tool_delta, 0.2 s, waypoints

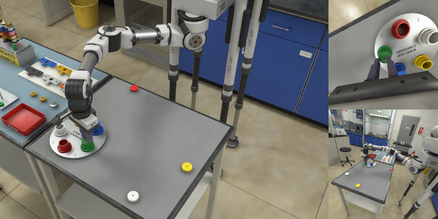R -277 905 814, 0 100 0, -73 0 68, 20. Base. Camera 972, 0 69 73, 100 0 0

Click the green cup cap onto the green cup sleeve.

R482467500500500500530 B500500500
